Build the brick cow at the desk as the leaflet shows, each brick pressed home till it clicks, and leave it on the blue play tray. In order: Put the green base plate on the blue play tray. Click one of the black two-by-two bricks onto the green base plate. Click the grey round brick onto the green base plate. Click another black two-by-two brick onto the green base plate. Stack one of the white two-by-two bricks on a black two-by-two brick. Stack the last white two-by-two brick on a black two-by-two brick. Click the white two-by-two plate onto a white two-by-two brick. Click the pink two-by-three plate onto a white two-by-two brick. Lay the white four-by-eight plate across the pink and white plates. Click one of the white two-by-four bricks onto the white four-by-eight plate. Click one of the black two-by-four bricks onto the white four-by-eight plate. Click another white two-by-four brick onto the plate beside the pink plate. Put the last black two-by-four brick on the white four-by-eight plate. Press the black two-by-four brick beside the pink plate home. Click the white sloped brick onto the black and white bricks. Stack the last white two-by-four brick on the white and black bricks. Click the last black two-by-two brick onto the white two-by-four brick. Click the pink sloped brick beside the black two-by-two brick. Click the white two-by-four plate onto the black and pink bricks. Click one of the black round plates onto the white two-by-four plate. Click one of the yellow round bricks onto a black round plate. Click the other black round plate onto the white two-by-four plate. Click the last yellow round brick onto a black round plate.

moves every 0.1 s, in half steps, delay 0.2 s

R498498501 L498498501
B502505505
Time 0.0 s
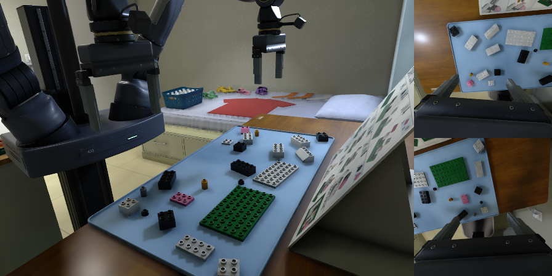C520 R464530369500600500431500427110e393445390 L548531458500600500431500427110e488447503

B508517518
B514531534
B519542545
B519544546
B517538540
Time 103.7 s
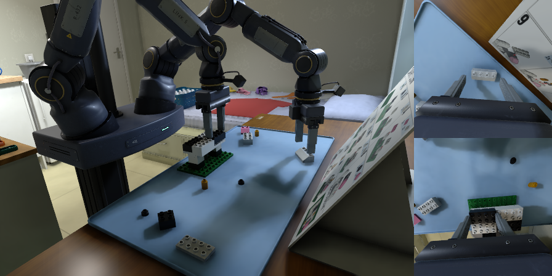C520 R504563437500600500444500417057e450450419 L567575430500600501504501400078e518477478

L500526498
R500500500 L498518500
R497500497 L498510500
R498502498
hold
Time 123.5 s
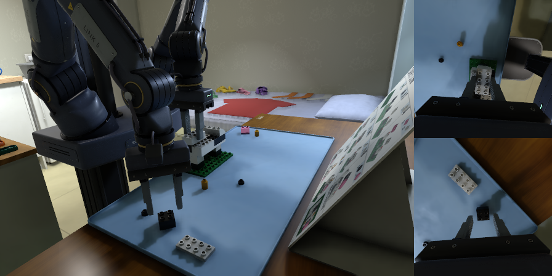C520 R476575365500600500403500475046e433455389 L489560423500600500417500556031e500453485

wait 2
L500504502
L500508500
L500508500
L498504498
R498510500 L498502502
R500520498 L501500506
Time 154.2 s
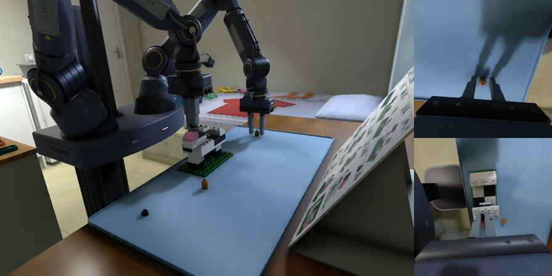C520 R489551426500600500583500444008e431447400 L543581483500600500417500556030e519460522

R498500500500500500509 L498498500500500500471
hold
L498498500
R498498500
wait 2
R498496498 L498496498
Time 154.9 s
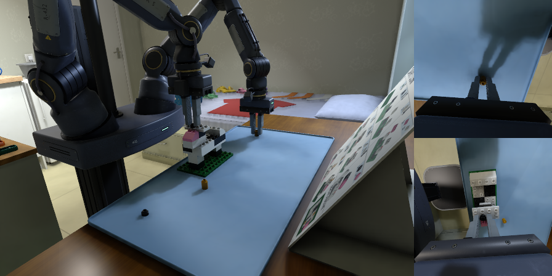C520 R489551426500600500583500444017e431447400 L543581483500600500417500556015e519460523

R495484495500504500500 L495482497
R492474490500510500497 L493468495
R488478482500516500500 L488464490
R484490473500522500500 L480468484
R477506460500534500500 L469468472
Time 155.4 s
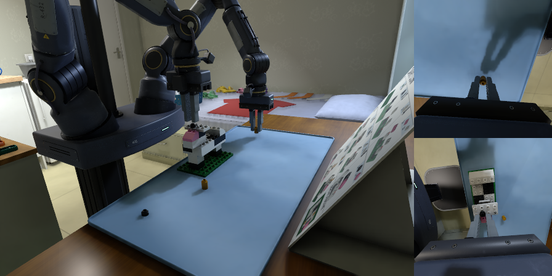C520 R488548425500600500580500441014e429446400 L542577482500600500417500556015e517458523

R472514445500548500500 L455464461
R465526434500558500500 L442458447
R462534426500562498500 L431456437
R459542425500564500500 L426456434
R459546425500566500500 L424458434
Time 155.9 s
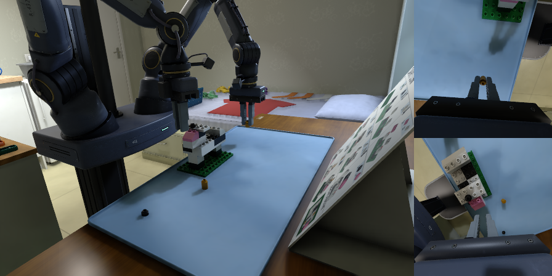C520 R483550413500600500556500417014e422444399 L533569474500600500417500556015e511452521

R459548425500566500500 L426456432
R459546425498564500500 L426456434
R459546425498566500500 L424456432
R460548427500566500500 L424458431
R462544428500562500500 L424462431
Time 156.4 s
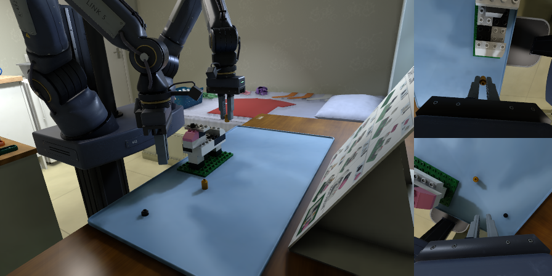C520 R472564391500600500495500400014e420446395 L512557454500600500417500556015e504447514

R468540435498556500500 L424466432
R475532450498544500500 L426468434
R481520467500530498500 L436476442
R488510484500516498500 L452492459
R497502495 L468506474
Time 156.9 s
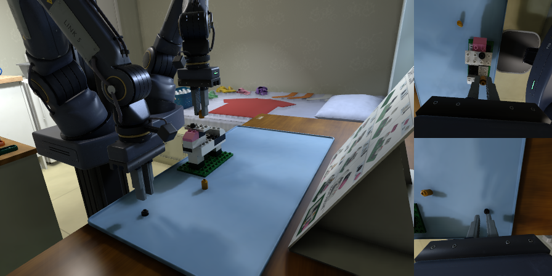C520 R463574375500600500448500414014e422450390 L493548436500600500417500556015e499445503

R500498502 L485508489
hold
hold
hold
hold
hold
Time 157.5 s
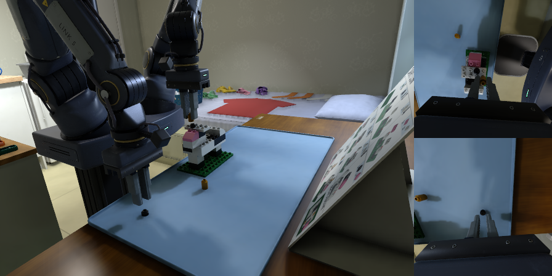C520 R463575374500600500444500417014e422451389 L488548431500600500417500556015e497446496

R501498504 L501500504
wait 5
R500498502
hold
hold
L498504502
L498508500
L498510498
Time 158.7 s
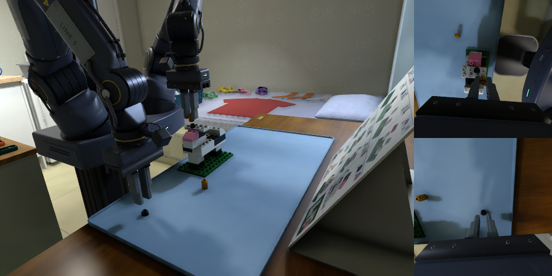C520 R463575374500600500445500417014e422451389 L488548432500600500417500556015e497446496

R498500502
R500510500 L500502502
R500520500 L501500506
R500526500 L501500504
R498526502 L500500502
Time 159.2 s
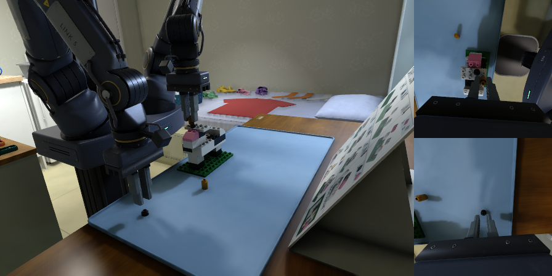C520 R463576374500600500445500417014e423451388 L488550431500600500417500556015e497447495

R498518500 L498500500
R498510500 L497500503
L498504502
L498506502
L498510500
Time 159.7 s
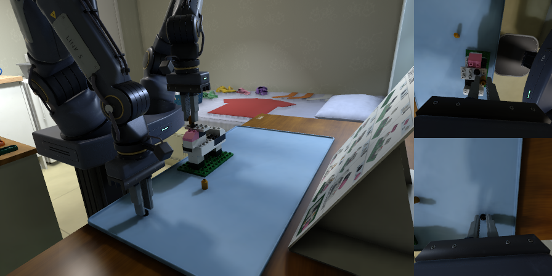C520 R463581374500600500445500417014e427454386 L488550432500600500417500556015e497447495

L498510500
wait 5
L500504502500500500510
R500498502500500500486 L498500502500500500508
hold
L498498502
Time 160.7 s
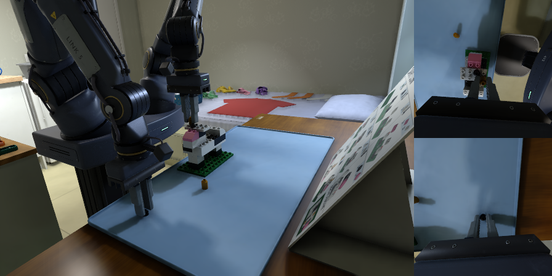C520 R463582374500600500445500417014e427454386 L488551431500600500417500556015e498447495

hold
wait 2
R498496502 L500496502
R501484504 L500484502
R504468507 L501470504
R507462513 L504464511
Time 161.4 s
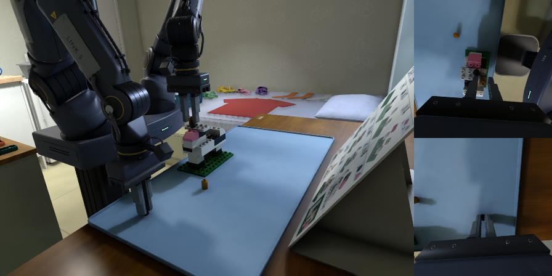C520 R463581374500600500444500417008e427454386 L488551432500600500417500556023e497447495

R511462522 L513468522500500500508
R523460538 L520482535
R530454555 L528494543
R539448569e499478533 L539500559
R545444578e499480535 L549500575
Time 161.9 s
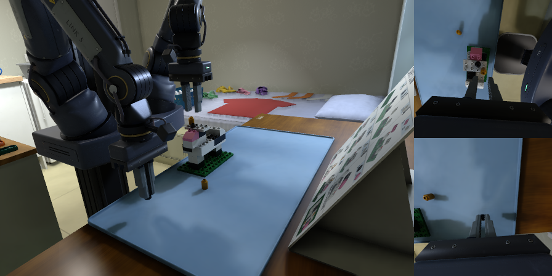C520 R465574377500600500445500417008e423449391 L490544434500600500417500556023e497444502

R549442584e504482536 L555500586
R549442586e506484538 L558502588
R549442584e510486535 L552502581
R548444582500502500500e511490530 L546500572500500500500
R545452574 L535498556
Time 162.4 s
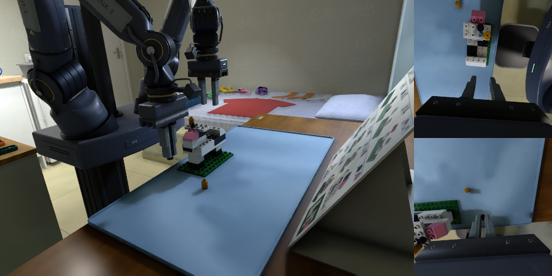C520 R478558398500600500445500417008e423443401 L503544454500600500417500556031e496441518

R539462567 L525500540
R529476551 L512500520
R523484538
R520488537
R521490539
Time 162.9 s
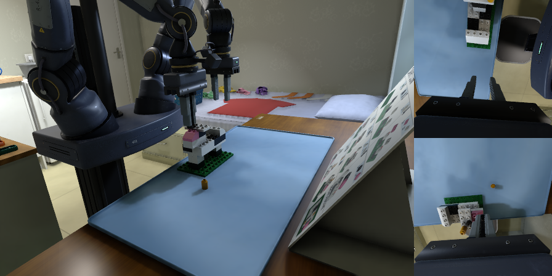C520 R489547416500600500444500417008e426441408 L512545467500600500417500556031e493440528

R514504528
R510518516
R501518506
hold
hold
